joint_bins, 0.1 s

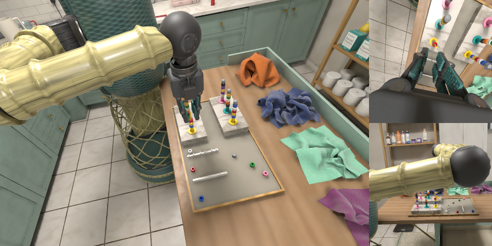R joints 100 25 92 116 103 91 -77, 567 79 990, -3 1 -100, 21 98 0, 21. Torso joints 569. Camera 932 -65 1383, -63 21 -75, 43 90 -11

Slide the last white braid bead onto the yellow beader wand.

124 130 124 126 125 125 127 48 128
